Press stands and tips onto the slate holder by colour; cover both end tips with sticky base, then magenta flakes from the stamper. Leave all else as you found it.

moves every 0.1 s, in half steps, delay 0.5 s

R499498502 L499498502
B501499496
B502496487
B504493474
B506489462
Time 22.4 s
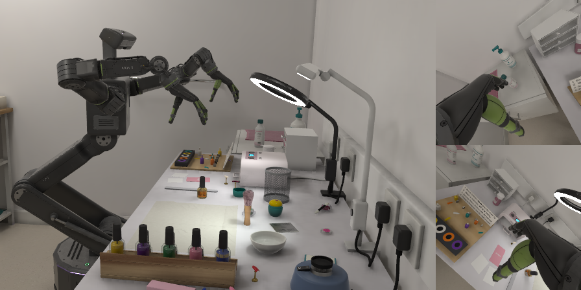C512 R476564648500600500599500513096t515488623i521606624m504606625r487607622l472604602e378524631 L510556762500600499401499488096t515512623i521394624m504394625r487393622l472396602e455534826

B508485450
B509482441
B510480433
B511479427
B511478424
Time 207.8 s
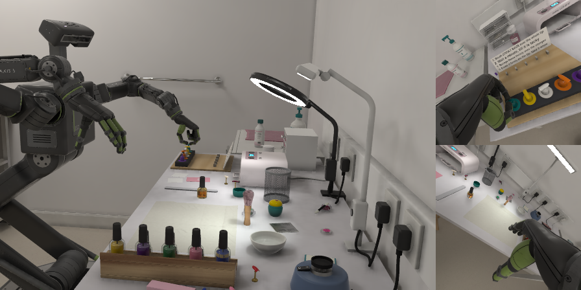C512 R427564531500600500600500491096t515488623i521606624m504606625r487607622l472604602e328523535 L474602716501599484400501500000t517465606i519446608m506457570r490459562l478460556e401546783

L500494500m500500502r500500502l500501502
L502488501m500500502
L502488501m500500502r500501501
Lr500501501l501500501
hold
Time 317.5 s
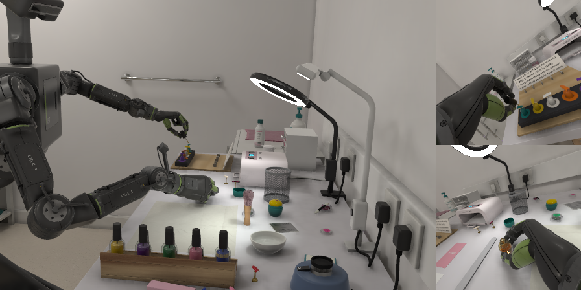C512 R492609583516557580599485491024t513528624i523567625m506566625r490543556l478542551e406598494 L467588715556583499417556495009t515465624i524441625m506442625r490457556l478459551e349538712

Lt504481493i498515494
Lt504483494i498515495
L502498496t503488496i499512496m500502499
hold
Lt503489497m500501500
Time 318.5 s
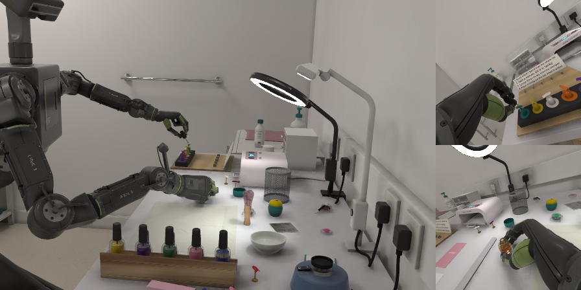C512 R492609583516557580599485491024t514528624i523567625m506566625r490543556l478542551e406598494 L467588715556583499417556495008t515465623i524440626m506442625r490457556l478459551e349538712

hold
hold
Lt504488496i497511496
L500494500500498500500
L501488503500494500500t504487496m500502499
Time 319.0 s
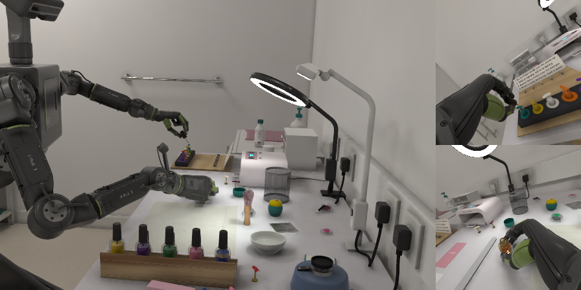C512 R492609583516557580599485491024t514528624i523567625m506566625r490543556l478542551e406598494 L467588715556583499417556495009t514465624i524441626m506442625r490457556l478459551e349538712

Re499502502 L502488501499492502500t504486496i498512496m500503499e500492500
L501490494500492504500t504485495e497502501
L499492493499490506500t504484495i498513495e497504501
L502480492499490506500t504485495
L500490491498490508500t503487496
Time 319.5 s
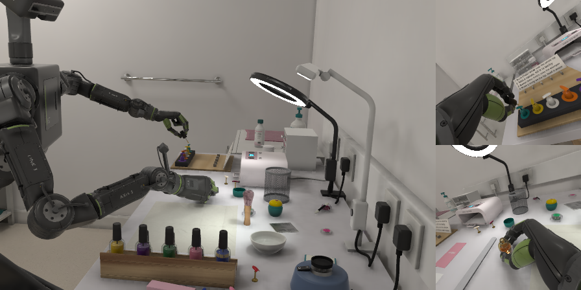C512 R492609583516557580599485491024t515528624i523567625m506565625r490543556l478542551e406598494 L467588715556583499417556495009t515465624i524441625m506442625r490457556l478459551e349538712

L505494494498486508500t503488496i497512496m501502499
L511496496498478508500t503489496i498511496
L515498496497472510500
L517498497497472510500m500501499
L511498496498480508500
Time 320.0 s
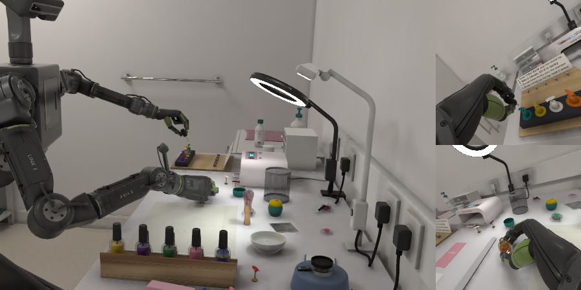C512 R492609583516557580599485491024t515528624i523568625m506565625r490543556l478542551e406598494 L468586715555584502417555489008t515464624i524440626m506442625r490457556l478459551e349536712

L504498497t504487496i497511496m500502499
Lt504486495i497512495m500503499
Lt504484495i497513495m500504499
hold
Rt501529489m500489496
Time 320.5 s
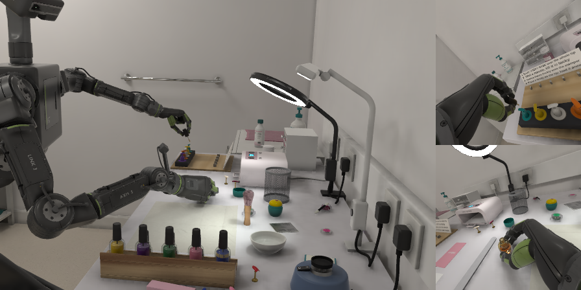C512 R492609583516557580599485491024t515528624i523568625m506565625r490543556l478542551e406598494 L470586715546588509416547472009t515465624i524441625m507442625r490457556l478459551e355535713

Lt504485495
Lt504487496i497512496m500502499
Lt504488496
Li498511496m500501499
Lt503489496i498511496
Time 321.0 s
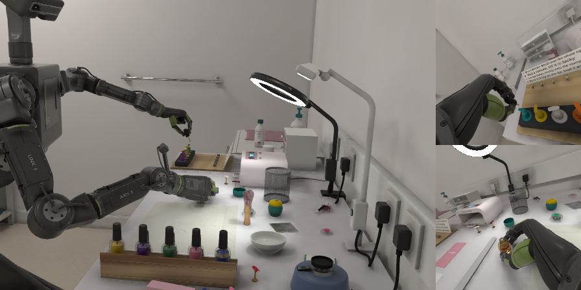C512 R492609583516557580599485491024t515528624i523568625m506565625r490543556l478542551e406598494 L471586715543589511417545467008t515465624i524441625m507442625r490457556l478459551e356534713

Lt503489497
hold
L502498496t503487496i498512496m500502500
hold
Lt503488496i498511496
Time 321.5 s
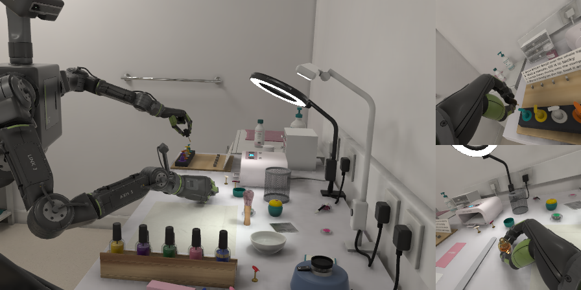C512 R492609583516557580599485491024t515528624i523567625m507565625r490543556l478542551e406598494 L471586715544589511417545467009t515465624i524440626m507442625r490457556l478459551e356534713

Lt503489496m500501499
Lt503491497i498509496
L498500499t503492498i498509497
L500506500t503490497
L501510503t504486495i498511496m500503499
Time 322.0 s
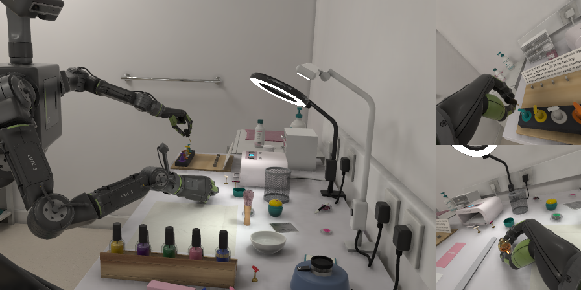C512 R492609583516557580599485491024t515528624i523567625m507565625r490543556l478542551e406598494 L471586714544589511417545467009t515465624i524441626m507442625r490457556l478459551e356534713

L502508501
L500504500
L496502500t503487496
L493500501
hold
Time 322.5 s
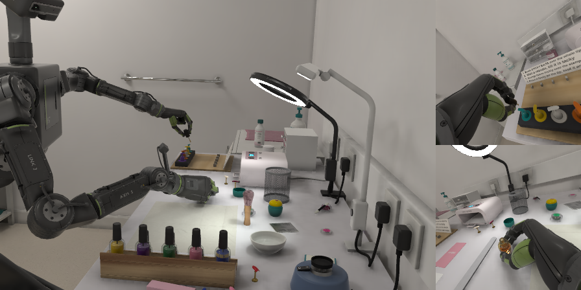C512 R492609583516557580599485491024t515528624i523567625m507565625r490543556l478542551e406598494 L471587715544589511417545467009t515466624i524440626m507442625r490457556l478459551e357534713

L496498500
L493498501
L491498500
L491498500
L493498501t503487496i497511496m499502500
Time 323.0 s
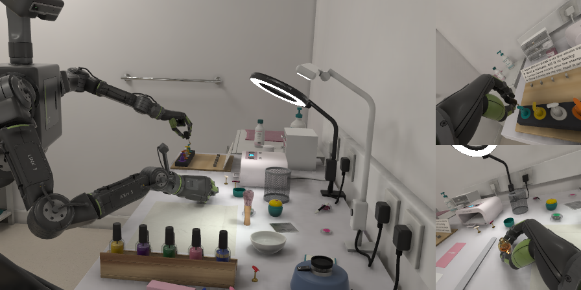C512 R492609583516557580599485491024t515528624i523567625m507565625r490543556l478542551e406598494 L471589715543589511417545467009t516465624i525441626m507442625r490457556l478459551e357535713

L494498499
L496496498
L501492498
L507488495t503489496i498510496m501501499
L512490484
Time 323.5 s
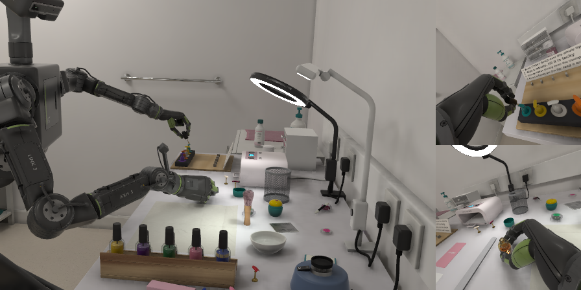C512 R492609583516557580599485491024t515528624i523567625m507565625r490543556l478542551e406598494 L469589716544589511417545467009t516465624i525441625m507442625r490457556l478459551e355535713

L513496478
L507502486t503488496i498511496
L502504496t503484495i497513496m499503499
L497504501t504482494i497514495m499504498
L496502500
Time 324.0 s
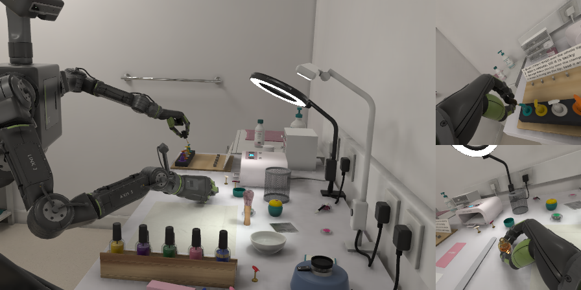C512 R492609583516557580599485491024t515528624i523567625m507565625r490543556l478542551e406598494 L469588716544589511417545467009t515465624i524441625m506442625r490457556l478459551e354535713

L494498499t504484495i498514495
L494496499t503485495i498513495m500503499
L493496501t503486495i498512495m500502499
L493498501t503488496
L493498501i498511496
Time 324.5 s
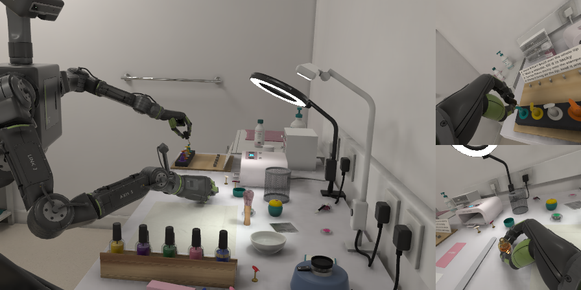C512 R492609583516557580599485491024t515528624i523567625m507565625r490543556l478542551e406598494 L470589713543589511417545467008t515465624i523440626m506442625r490457556l478459551e357535713

L493500501i498512496
L493498501t503487496
hold
L499490497
L505488494
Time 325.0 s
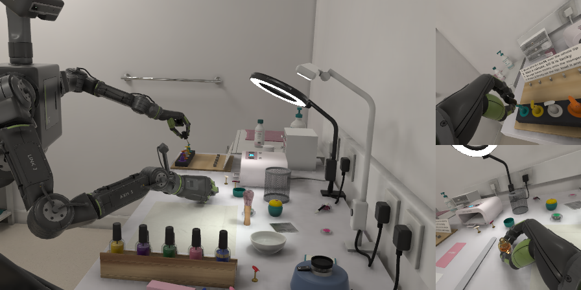C512 R492609583516557580599485491024t515528624i523567625m507565625r490543556l478542551e406598494 L469589714544589511417545467009t515465624i524440625m506442625r490457556l478459551e355535713

L512492484
L515500478t503489496i497511496m501502500
L510504485
L502504496
L496502500i498510496m500501499
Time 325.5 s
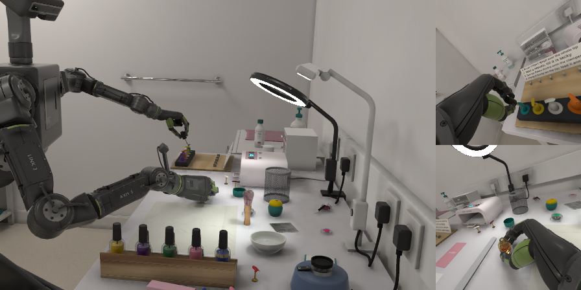C512 R492609583516557580599485491024t515528624i523567625m507565625r490543556l478542551e406598494 L468589714543589511417545467009t515465624i524441626m506442625r490457556l478459551e353535712

L494502499
L494500499t503488496i498511496
L493498501t503486495i498512496m500503499
L493496501t504483494i498514495m500504498
L493496501t504482494i497514495
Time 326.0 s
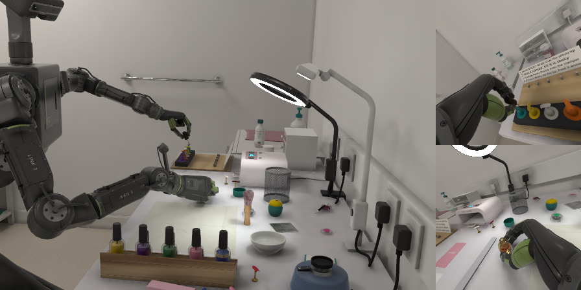C512 R492609583516557580599485491024t515528624i523567625m507565625r490543556l478542551e406598494 L470589711543589511417545467009t515465624i524441626m507442625r490457556l478459551e356535713

L493498501t504483494
L493500501t504484494m499503499
L493500501
L496496500t503485495i498513495m500503499
L501490498
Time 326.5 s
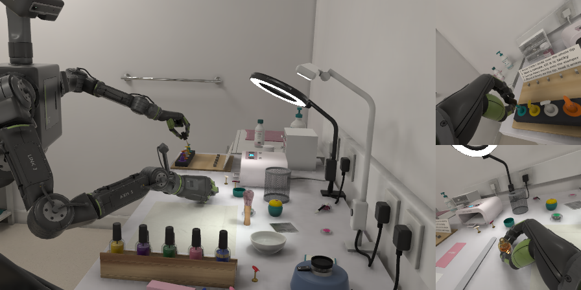C512 R492609583516557580599485491024t515528624i523567625m507565625r490543556l478542551e406598494 L469589712544589511417545467009t515465624i524441626m507442625r490457556l478459551e355535713

L504486495
L504486497t503486495
L501486498m500502499
Lt503487495
Lt503487496
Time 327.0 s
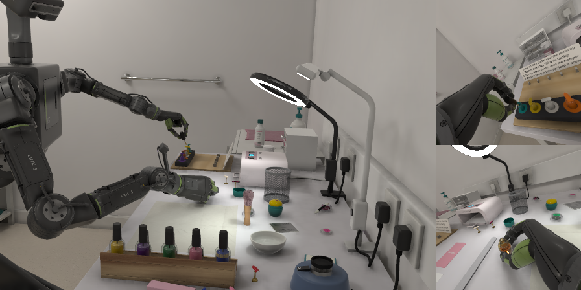C512 R492609583516557580599485491024t515528624i523567625m507566625r490543556l478542551e406598494 L467589713543589511417545467008t515465623i523440626m506442625r490457556l478459551e353535712

hold
Lt504485495m500503499
hold
hold
L507504512
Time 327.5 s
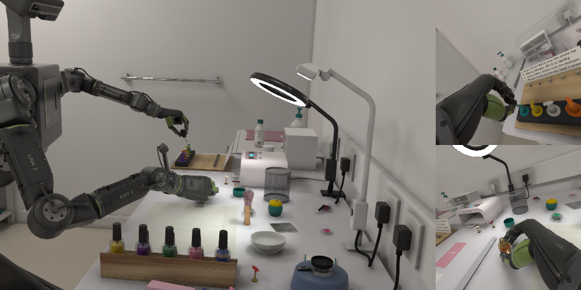C512 R492609583516557580599485491024t515528624i523567625m507566625r490543556l478542551e406598494 L467587712543589511417545467009t515465624i524441626m507442625r490457556l478459551e353535712

L512508526
Rt500529489i498481494 L510510520
L504508506
L501504498t503486495m500502499
L499502497
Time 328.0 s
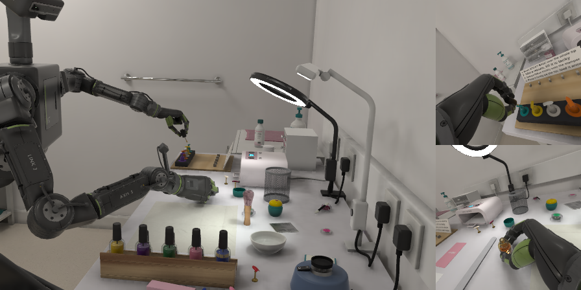C512 R492609583516557580599485491024t515528624i523567625m507566625r490543556l478542551e406598494 L467587712543589511417545467009t515465624i524441625m507442625r490457556l478459551e353535712

L498498495
L497498492
L496496489
L497496488t504485495i497513495
L497498488
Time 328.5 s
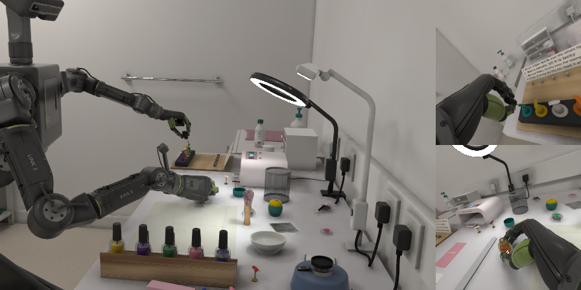C512 R492609583516557580599485491024t514528624i524567626m507566625r490543556l478542551e406598494 L469589716544589511417545467009t515465624i524441625m507442625r490457556l478459551e355535713

L496498489
L496498489
Rt502529489 L497498488
L499500488
L498500490
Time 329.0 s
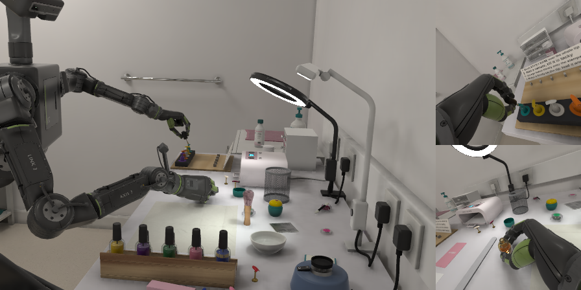C512 R492609583516557581599485491024t514528624i524567626m507566625r490543556l478542551e406598494 L469589714544589511417545467009t515465624i524441625m507442625r490457556l478459551e355535713

L499498493
hold
L502492496
L501488498
L507490504
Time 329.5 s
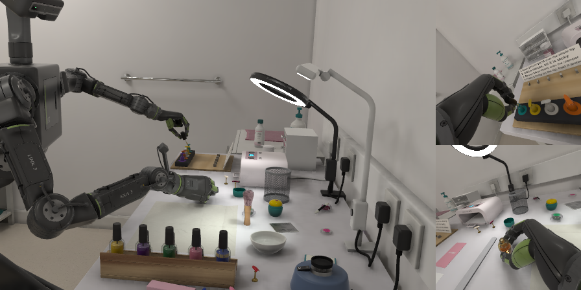C512 R492609583516557581599485491024t514528624i524567626m507566625r490543556l478542551e406598494 L468589712544589511417545467009t515465624i523441625m507442625r490457556l478459551e354535713

L512494508
L509502504
L504506502
Rt503529489
L499502497
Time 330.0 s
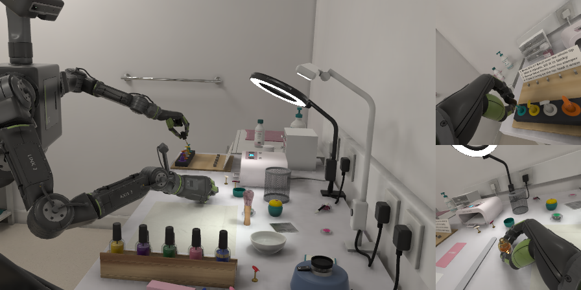C512 R492609583516557580599485491024t514528624i524567626m507566625r490543556l478542551e406598494 L468588711543589511417545467009t515465624i523441625m507442625r490457556l478459551e354535713

L498500495
L495500491
L495498491
L495498493
L496498494
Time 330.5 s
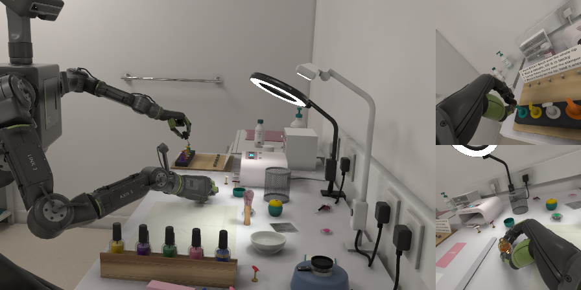C512 R492609583516557580599485491024t515528624i524567626m507566625r490543556l478542551e406598494 L470589712544589511417545467009t515465624i523441625m507442625r490457556l478459551e356535713

hold
L499492497
L500486500
L506482505
L512484508
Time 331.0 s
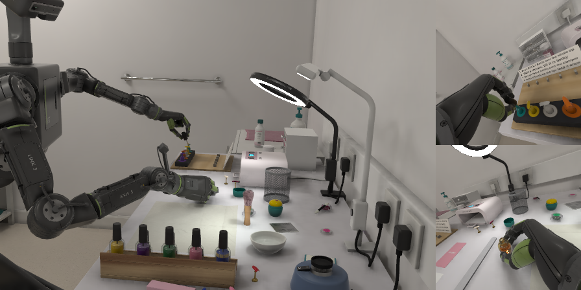C512 R492609583516557580599485491024t515528624i525567626m507566625r490543556l478542551e406598494 L469589711544589511417545467009t515465624i523441625m507442625r490457556l478459551e355535713

L509488504
L504494502
hold
hold
hold
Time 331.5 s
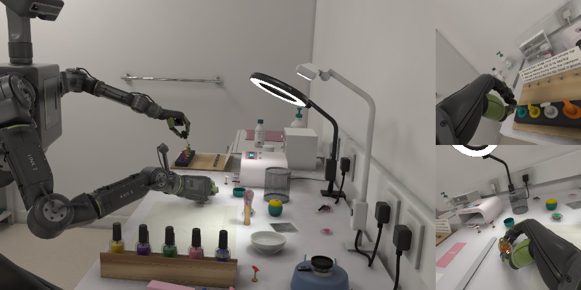C512 R492609583516557580599485491024t515528624i525567626m507566625r490543556l478542551e406598494 L469588711543589511417545467009t515465624i523441625m507442625r490457556l478459551e355535713

L492500498
L483504498
L484506501
L491506500
L496506500
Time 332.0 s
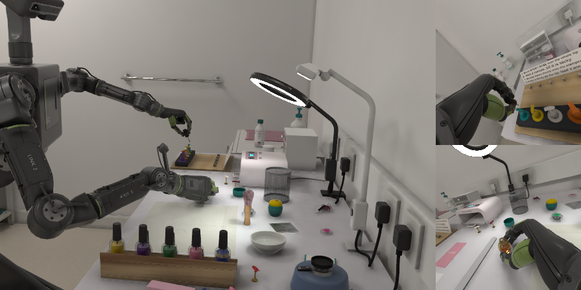C512 R492609583516557580599485491024t515528624i525567626m507566625r490543556l478542551e406598494 L470586712543589511417545467009t515465624i523441625m507442625r490457556l478459551e356535713

L498508499
hold
L502500496
L500498496
Rt504529488 L500498496
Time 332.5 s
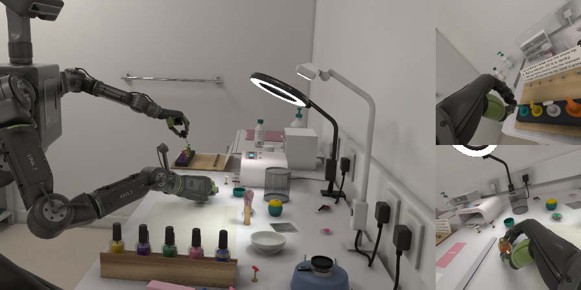C512 R492609583516557580599485491024t515528624i525567626m507566625r490543556l478542551e406598494 L468588713544589511417545467009t515465624i523441625m507442625r490457556l478459551e354535713

L498498495
L499498493
L500498496
hold
L499492497
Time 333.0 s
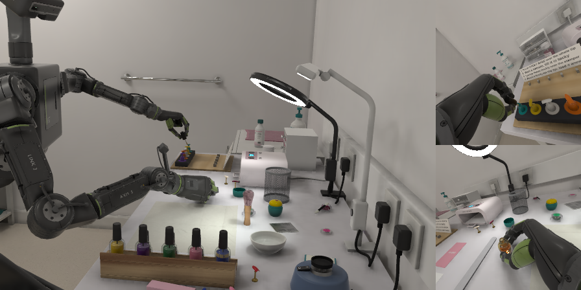C512 R492609583516557580599485491024t515528624i525567626m507566625r490543556l478542551e406598494 L468589712543589511417545467009t515465624i523441625m507442625r490457556l478459551e354535713

L497486496
L495482493
L494484490
L495488493
hold
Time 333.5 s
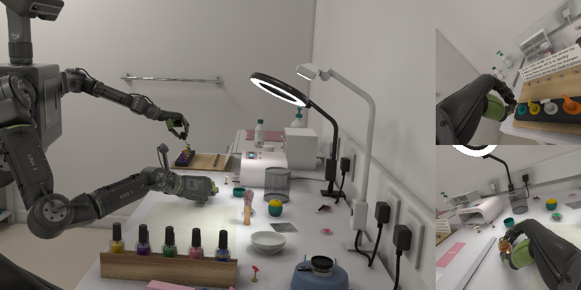C512 R492609583516557580599485491024t516528624i525568626m507566625r490543556l478542551e406598494 L468589712543589511417545467009t515465624i523441625m507442625r490457556l478459551e354535713

hold
hold
hold
L504504502
Rt502529489i496480493 L506510505
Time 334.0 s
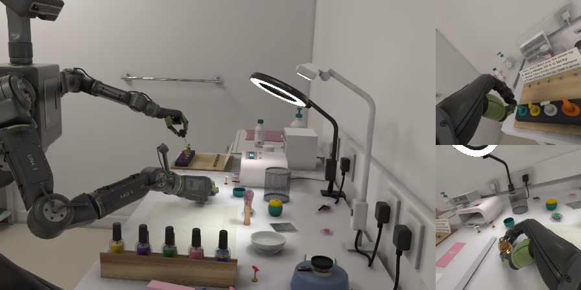C512 R492609583516557580599485491024t516528624i525568626m507566625r490543556l478542551e406598494 L466586711544589511417545467009t515465624i523441625m507442625r490457556l478459551e352535712

L505510507t503484495i498514495m500502500
L502506505
L501504503
L500504500t503486495i497513495
L499502497t503488496i497512495
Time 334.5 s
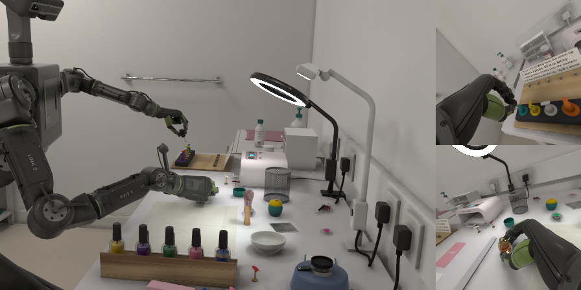C512 R492609583516557580599485491024t516528624i525568626m507566625r490543556l478542551e406598494 L467587711544589511417545467009t515465624i523441625m507442625r490457556l478459551e352535712

L500502496t503490497i498510496m500502499
Lt503491497m500501499
Li498509497
hold
Lt504487496i497510496m500502499
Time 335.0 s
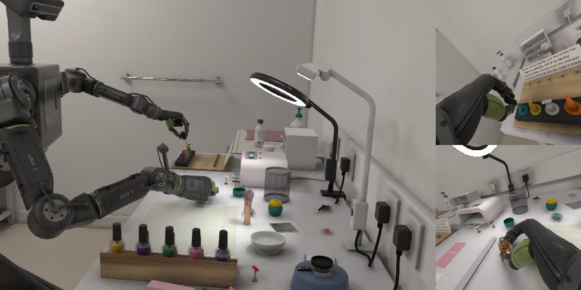C512 R492609583516557580599485491024t516528624i523568626m507566625r490543556l478542551e406598494 L468589712543589511417545467009t515464624i524441626m507441626r490457556l478459551e354535713

Lt504485495i498512496m500503499
Lm499504499
Lt504484494i498513495
Rt501529489
Lt504486495i497512495m500503499
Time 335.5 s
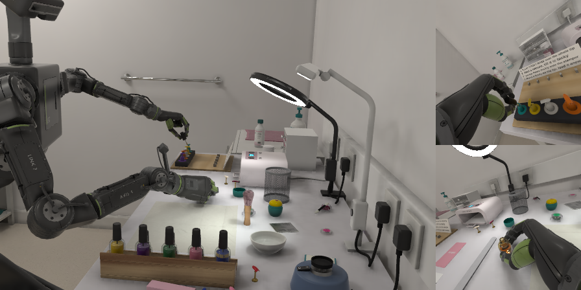C512 R492609583516557580599485491024t516528624i523568626m507566625r490543556l478542551e406598494 L468589712544589511417545467009t515465624i524441625m507441625r490457556l478459551e354535713

hold
L499498497
hold
L500498496
hold
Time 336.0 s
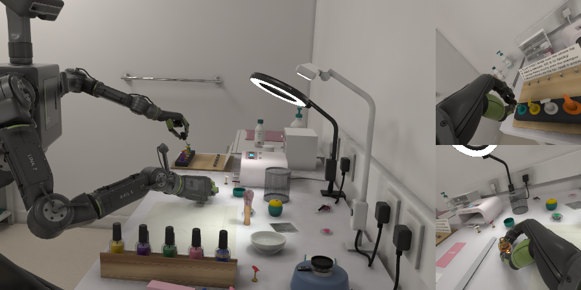C512 R492609583516557580599485491024t516528624i523568626m507566625r490543556l478542551e406598494 L468589712544589511417545467008t515465623i525441625m506442625r490457556l478459551e354535713

hold
L500492496
L501486494
L507482495
L512482495
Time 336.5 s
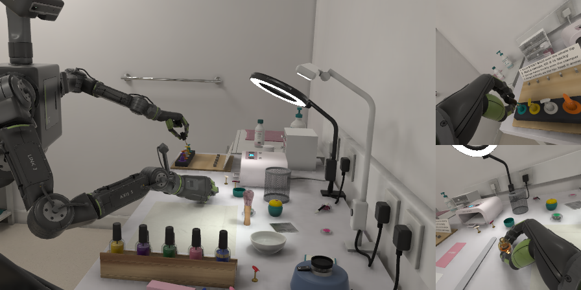C512 R492609583516557580599485491024t515528624i523568626m507566625r490543556l478542551e406598494 L468590712543589511417545467008t515465624i524441625m506442625r490457556l478459551e354535713

L509488495
hold
hold
hold
hold
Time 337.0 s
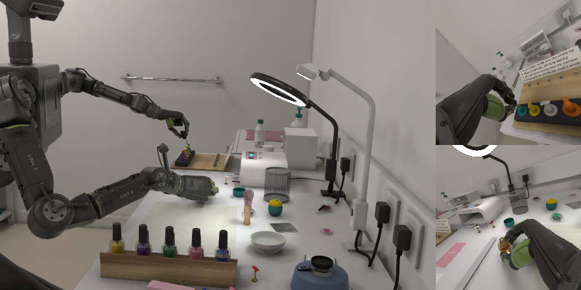C512 R492609583516557580599485491024t515528624i523568626m507566625r490543556l478542551e406598494 L468588711543589511417545467008t515465624i524441625m506442625r490457556l478459551e354535713

hold
Rt500529490i499481494
hold
hold
L515490478
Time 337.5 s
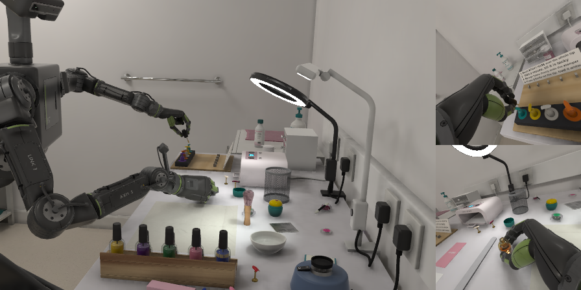C512 R492609583516557580599485491024t515528624i523568626m507566625r490543556l478542551e406598494 L469586711543589511417545467008t515465624i524441625m506442625r490457556l478459551e355535713

L528486456
Re500500500 L531484428498496504500e555484498
Rt502529489 L526486410496490509500
L522484400493488510500
L516488394492486512500
